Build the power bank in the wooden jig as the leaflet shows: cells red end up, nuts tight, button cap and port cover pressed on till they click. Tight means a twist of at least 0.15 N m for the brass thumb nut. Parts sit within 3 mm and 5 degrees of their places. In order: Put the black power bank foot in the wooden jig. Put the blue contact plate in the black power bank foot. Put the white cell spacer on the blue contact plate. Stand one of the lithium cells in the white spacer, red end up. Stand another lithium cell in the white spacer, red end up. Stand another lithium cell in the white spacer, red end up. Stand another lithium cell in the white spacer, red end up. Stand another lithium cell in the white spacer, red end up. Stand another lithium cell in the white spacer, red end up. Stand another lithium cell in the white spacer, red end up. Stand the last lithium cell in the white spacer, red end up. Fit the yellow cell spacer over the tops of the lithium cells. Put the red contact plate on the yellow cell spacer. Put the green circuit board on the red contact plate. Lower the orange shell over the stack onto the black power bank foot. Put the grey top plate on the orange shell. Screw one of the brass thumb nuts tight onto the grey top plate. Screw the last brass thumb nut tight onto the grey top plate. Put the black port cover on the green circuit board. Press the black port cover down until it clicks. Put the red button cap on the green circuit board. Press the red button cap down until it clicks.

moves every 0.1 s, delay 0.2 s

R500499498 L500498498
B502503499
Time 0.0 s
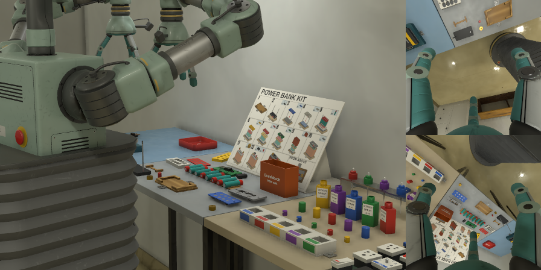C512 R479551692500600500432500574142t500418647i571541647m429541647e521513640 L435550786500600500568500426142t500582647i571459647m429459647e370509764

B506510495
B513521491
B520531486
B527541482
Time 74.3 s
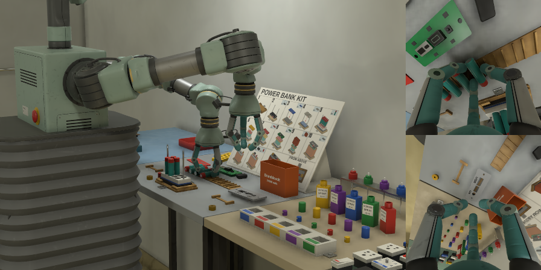C512 R529603724500600500585500552025t500479646i518510647m482510646e520530655 L504638783500600500552500415030t500523646i521489646m480490646e447559820

Lt500496500i498500500m501500500
Lt500496498i495502498m505502498
Lt500496497i495502497m505503497
Lt500493497i493504497m507504497
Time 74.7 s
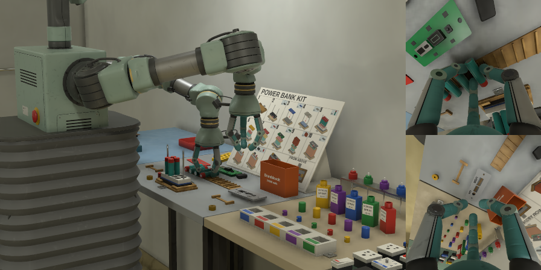C512 R529603724500600500585500552025t500479646i518510647m482510646e520530655 L504638783500600500552500415025t500522647i518490646m483490646e447559820

Li495503499
Li497503500m504504499
hold
Li499504499m501504499
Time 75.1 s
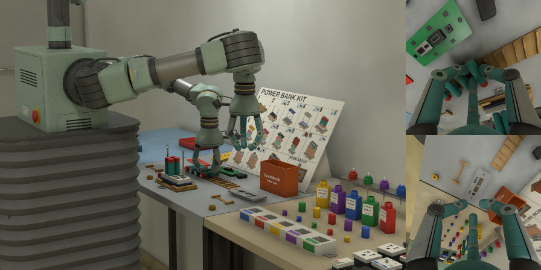C512 R529603724500600500585500552025t500479646i518510647m482510646e520530655 L504638783500600500552500415021t500521646i515491646m486491645e447559820

hold
hold
R497498503501507501500
R496498506503515502500 Lm500505499
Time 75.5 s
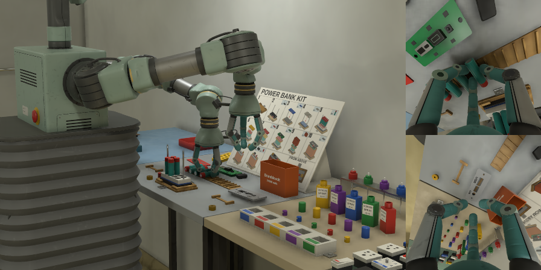C512 R529603724500600500585500552025t500479646i518510647m482510646e520530655 L504638784500600500552500415021t500521647i515491646m486491645e447559820

R494498510504527503500
R493498513505534505500
R491497516506541507500 Li500504499
R491497517506545509500
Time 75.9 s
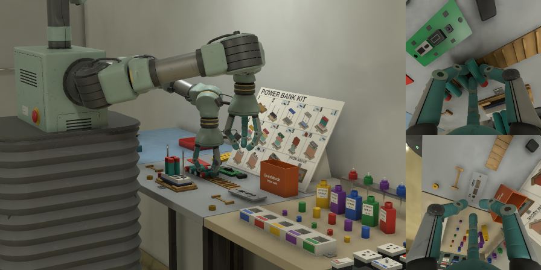C512 R527603726498600504594501533025t500479646i518510647m482510646e521532655 L504638784500600500552500415021t500521647i515491646m486491645e447559820

R491497518506548510500
R490497518505548512500
R490497518504548513500
R490497518503547515500
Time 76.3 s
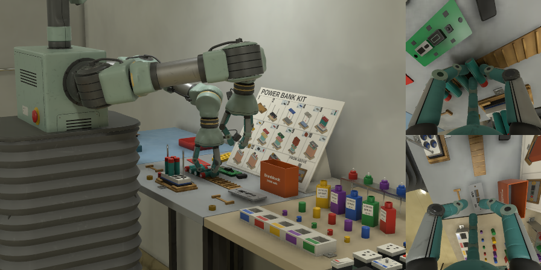C512 R525603733491599514597511479025t500479646i518510647m482510646e522536655 L504638784500600500552500415021t500521647i515492646m486491645e447559820

R490497518502547516500
R490498518502547517500
R490497518501546518500 L499496500
R490497518500546519500 L498491500499499499500
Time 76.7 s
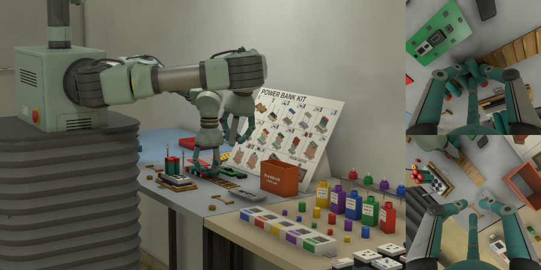C512 R521602740485596524566528431025t500479646i518510647m482510646e522542655 L504638784500600500552500415021t500521647i515492646m486491645e447559820

R490497518499545521500 L498484499497494498500
R490498518499545522500 L497479499494487497500i496502498m504503498
R490498518498544523500 L496477498488475496500
R490498518497543524500e501514505 L495477497483466495500
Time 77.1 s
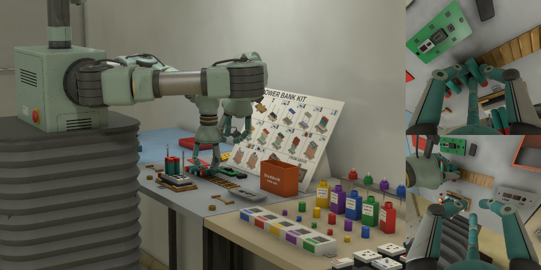C512 R518601746479591535511538408025t500479646i518510647m482510646e523547656 L504635783501600498555498417021t500521647i515491646m486492645e446558821

R490497519496542526500e501512507 L494477497478458495500
R490497519496541527500 L494477496476456497500
R490498519495541528500 L494477495474455500500i498504499
R490498518494540529500 L494477494472457503500
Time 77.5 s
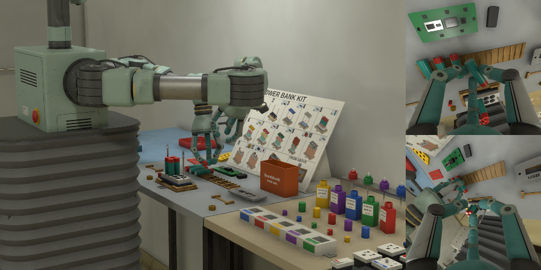C512 R515601753473585544453528417025t500479646i518510647m482510646e523552657 L503627782512597480583479449020t500521646i513490645m487491645e438560829

R490499518494539530500 L494477495470458505500
R491499517493537531500 L494477495469460507500
R491500516493534529500 L495479495469463509500
R492500515493530526500 L495481495471468510500
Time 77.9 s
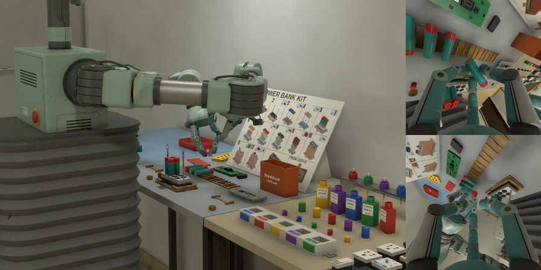C512 R512600760467578553414498449025t500479646i518510647m482510646e523558658 L502619779526587457597475507019t500521647i514491645m487491645e426569837

R492502513495521520500 L496485495476476509500
R493503511497513513500 L497489497483483507500
R494503507499506506500 L498493497490491504500
hold
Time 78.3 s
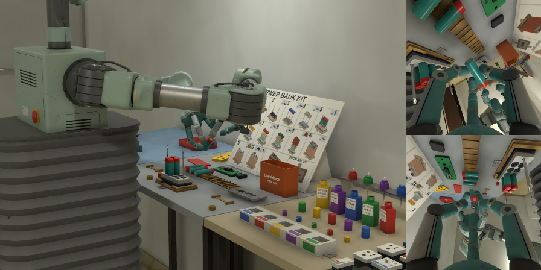C512 R509601766463572559407468481025t500479646i518510647m482510646e523563660 L501613777536573442588495547019t500521647i514491645m487491645e416579840

hold
R499499499
Li497503498
hold
hold
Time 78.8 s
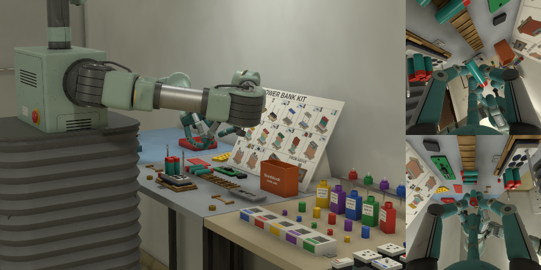C512 R508602767463571560408465485025t500479646i518510647m482510646e523565661 L500612777537570439585500552019t500521647i514491645m487491645e415581840

R500499499 L499499499
hold
L499499498
R499499499
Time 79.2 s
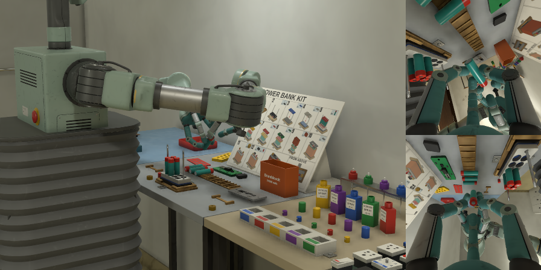C512 R508602767463571560408465485025t500479646i518510647m482510646e523565661 L500612777537570439585500552019t500521646i513491645m487491645e415581840

hold
hold
hold
hold
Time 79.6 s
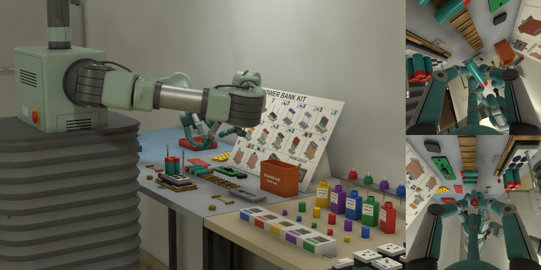C512 R508602767463571560408465485025t500479646i518510647m482510646e523565661 L500612776537571439585500552019t500521646i513491645m487491645e415581840

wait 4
R496503502501500501500
R494508505
R492511508501500501500
R493509508501500501500
R495505505
R497502502
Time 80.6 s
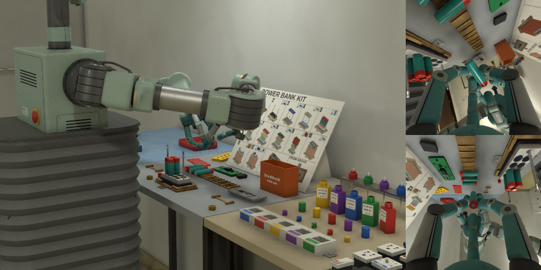C512 R507604768462570561408464484025t500479646i518510647m482510646e523567662 L500612776537571439585500552019t500521646i513491645m487491645e415581840

hold
Rt500504500i496498500m503499501
Ri496497500
Rt500504500i495497500m504498500
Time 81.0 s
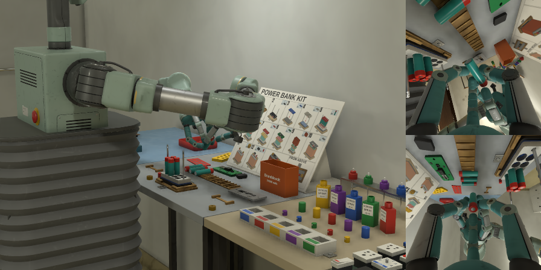C512 R506606770462569561408463484025t500480646i517510647m482510646e523568663 L500612776537571439585500552019t500521646i513491645m487491645e415581840

Rt500504500i495497500m505497500
Rt500504500i495497500m505497500
Rt500499500i499500500m505497500
Rt500503498i495497497m504498497
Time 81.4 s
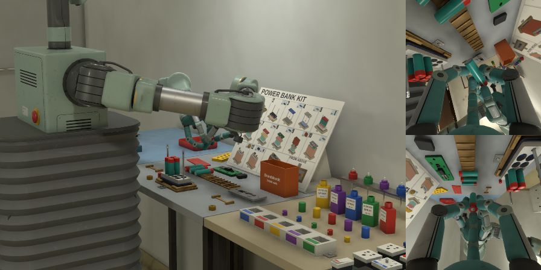C512 R506606770462569561408463484015t500484647i513508648m486508647e523568663 L500612776537571439585500552019t500521646i513491645m488491645e415581840

Rt500506497i491495495m507496495
Rt500505498i493497496m504498497
Ri494497497
Rt500503499
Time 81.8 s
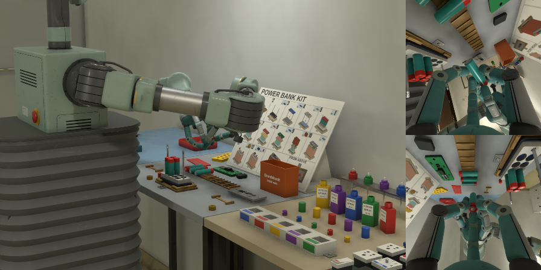C512 R506606770462569561408463484014t500485646i513507647m487507646e523568663 L500612776537570439585500552019t500521646i512491645m488491645e415581840

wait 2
Lt500497499i499502499m501502499
Lt500501500i500501500m501500500
Lt500502500i501499500m499499500
Lt500503500i503498500m497499500
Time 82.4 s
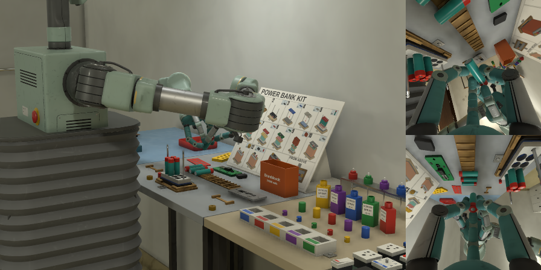C512 R506606770462569561408463484014t500484646i513507647m486508646e523568663 L500612776537571439585500552019t500521647i512490645m488490645e415581840

Li503498500m496498500
Lt500502500i503499500m497499500
Lt500500499
Lt500500499i503499501m496499501
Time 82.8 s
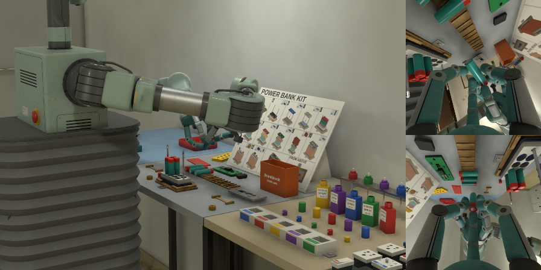C512 R506606770462569561408463484014t500484646i513507647m486508646e523568663 L500612776537571439585500552025t500524647i515489645m485489645e415581840

L498495502t500499500i504499501m496499501
L495489507t500500501i504499501m496499501
L491482514i503500501
L487476519i502500501m498500501
R500494497 L488480519500497503500t500499500m499500501
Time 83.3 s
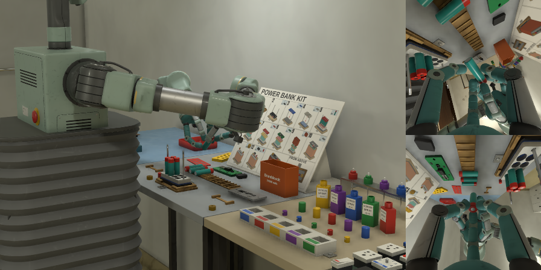C512 R506606770462569561408463484014t500484646i513507647m486508646e523568663 L499609779537571440585500552031t500524647i519488646m480488646e413579841

R502485494i495496497 L492491514501492509500
R499479486498497494500 L498505508502484518500
R489479476495491485500 L504515504503475526500
R477484466490484475500 L507520502504468531500
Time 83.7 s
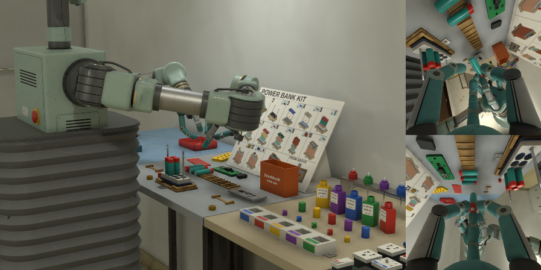C512 R507603769462569561408464484014t500484646i513507647m486508646e523567663 L496605784536573442582505557032t500523647i521488646m479488647e410575844

R466490460486478469500 L507523502506463532500
R455494465483474467500t500505498i494496497m505497497 L506523502508460531500
R446497479481471467500m506497497 L506523502510458529500
R442502494479470470500i493495497 L507523501511456526500
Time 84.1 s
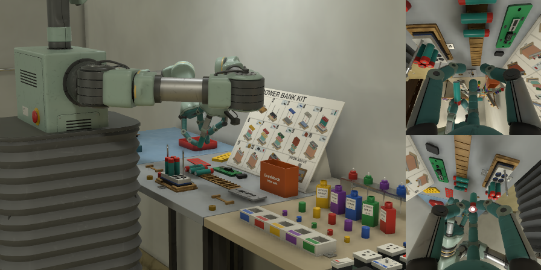C512 R499599756475586545406489468014t500484647i513507647m486508646e524555660 L498613786526587458548526584032t500523647i521488646m479488647e418571841

R443510506476469472500i493495496 L507524502513455523500
R454523509479474479500 L507524502514456520500
R471536508487484487500t500505497 L506521501514459516500
R487541504 L505518500512466512500
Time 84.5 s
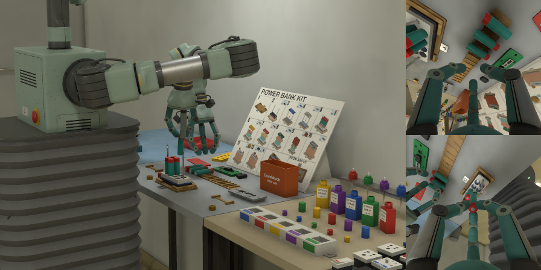C512 R478603754501599512427509432014t500484646i513507647m487507646e519534691 L501623788510598484482517597032t500523647i521488646m479488647e434567831

R497536501499499499500 L504516498510475508500
R500523500 L503511498507485505500
R500511501 L500506499
hold
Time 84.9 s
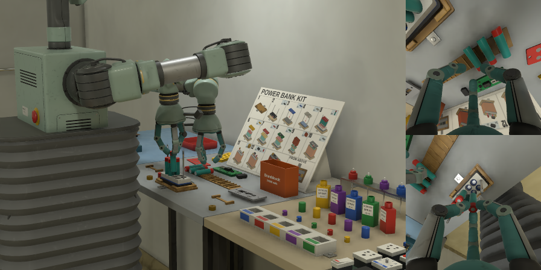C512 R476615755505600508431509428014t500485646i513507647m487507646e518539700 L503629788501600498450502587032t500523647i521488646m479488647e441567825

hold
hold
hold
hold
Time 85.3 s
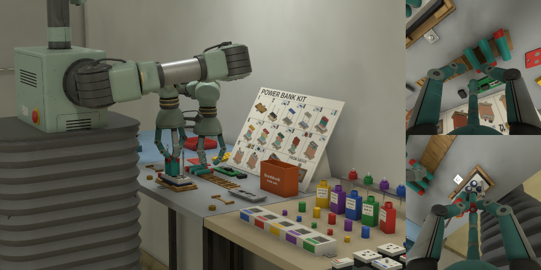C512 R475617755505600508431509428014t500485646i513507647m487507646e518541700 L502630788500600500447500585032t500523647i521488646m479488647e442568824

hold
hold
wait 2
L496507497
L493516495
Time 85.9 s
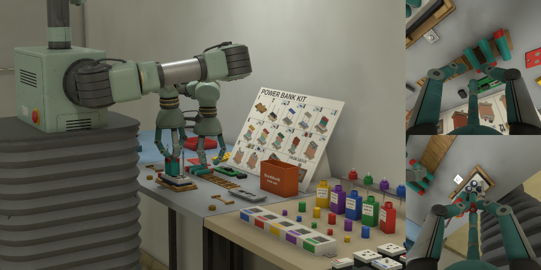C512 R476617755505600508431509428014t500485646i513507647m487507646e518541700 L502630788500600500448500585032t500523647i521488646m479488647e442568824

R499499498 L491522494
R500500498500500501500 L491519496
L494511497
R499500499 Lt500495500i497502500m504503500
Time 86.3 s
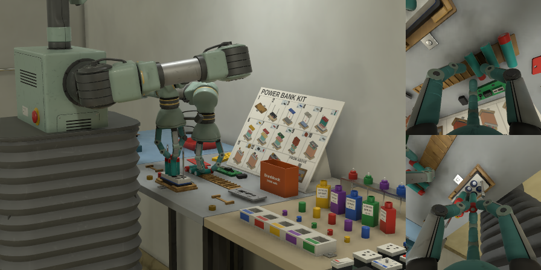C512 R476617755505600508431509428014t500485646i513507647m487507646e518541700 L501636787500600500448500585032t500523647i521488646m479488647e441571824

R499502499 L498502499t500489500i490506500m510506500
R499505499 Lt500498499i494503500m506503500
Lt500497497i498501498m502501497
R499502499 Lt500496496i498503496m502503496
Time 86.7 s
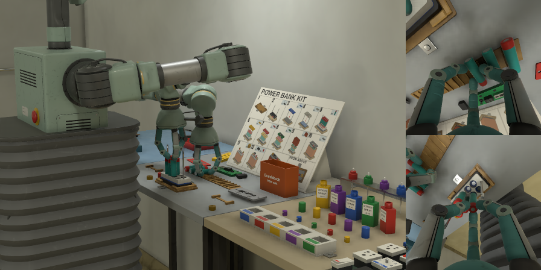C512 R476618755504600508431508428014t500485646i513507647m487507646e518542700 L499638787500600500447500585023t500520648i516490647m484490647e440573824

Lt500494497i499503497m501503497
Lt500491498i497504499m504505499
Lt500492498m503505499
Li495504498m505504498
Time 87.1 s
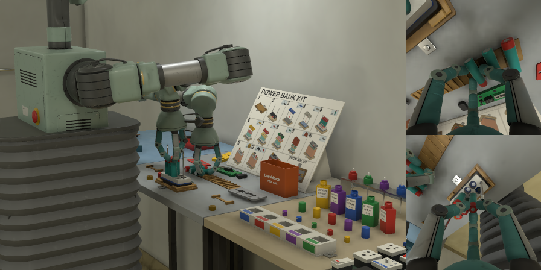C512 R476619755504600508431508428014t500485646i513507647m487507646e518543700 L500639787500600500448500585021t500521646i515490645m485490645e440573824

hold
R500501500
R500504500
R500505500500499499500t500503499i496498498m503498498
Rt500501500i499500500m501500500
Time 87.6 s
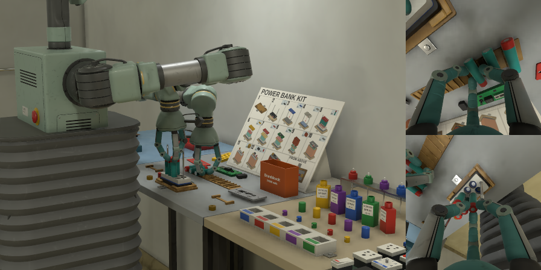C512 R476619755504600508431508428014t500485646i513507647m487507646e518543700 L500638787500600500448500585019t500520647i513490645m487490645e440573824

Rt500498500i501501500m499501500
R499499499m499501500
hold
hold
